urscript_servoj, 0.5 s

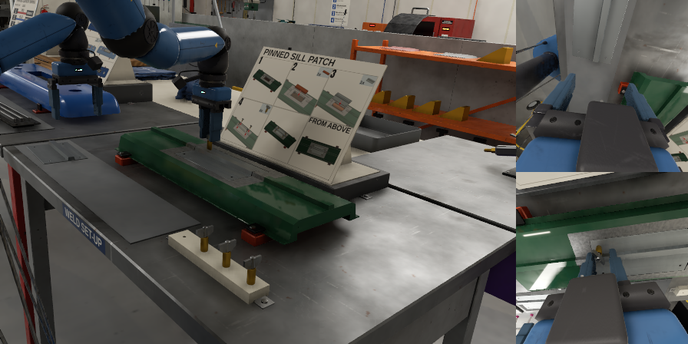R joints -27 36 55 0 -91 23, 577 44 98, -1 0 -100, 7 -100 0, 28. L joints 14 -13 125 0 -113 77, 336 279 127, 0 0 -100, 100 2 0, 94. Torso joints 822. Base. Camera -79 -892 399, 63 71 -32, 76 -64 7
servoj([-0.4790, 0.6351, 0.9523, 0.0021, -1.5941, 0.4045]) # right
rq_move(180) # right
servoj([0.2396, -0.2200, 2.1895, -0.0026, -1.9679, 1.3469]) # left
rq_move(0) # left
set_torso([0.822])
set_base([0.000, 0.000, 0.0000])

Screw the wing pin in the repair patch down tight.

servoj([-0.4876, 0.6582, 0.9120, -0.0033, -1.5725, 0.1115]) # right
rq_move(255) # right
set_base([0.000, 0.000, 0.0001])
